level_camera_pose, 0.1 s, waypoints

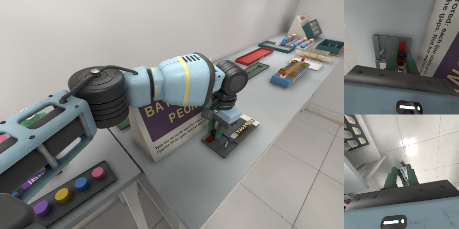R 437 258 -14, -2 100 1, 63 1 -77, 26. L 147 401 377, -1 100 0, -56 -1 83, 24. Base. Head 21 40. Camera 1242, 0 65 76, 100 0 0
R609564247498600501563501423026 L537600344499600500444499583024 B500500500 E500500

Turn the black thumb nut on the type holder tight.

R609564246498600501563502423026 L537600344499600500449500586000 E497500
